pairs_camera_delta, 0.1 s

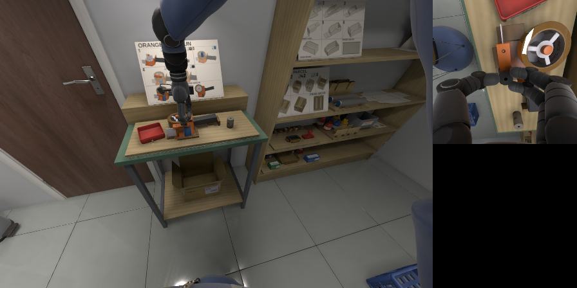R -139 -106 652, 0 75 66, -6 -66 75, 16, tips 0 -21 158, 15 18 160, -15 18 160. Base. Camera 452, 0 -75 -66

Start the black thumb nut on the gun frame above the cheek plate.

position x=+0 y=+2 z=+2 grip=-14 thumb thumb_x=+0 thumb_y=+6 thumb_z=-3 index index_x=+0 index_y=-7 index_z=-3 middle middle_x=+0 middle_y=-6 middle_z=-3 | base forward=+0 left=+0 turn_left=+0.0
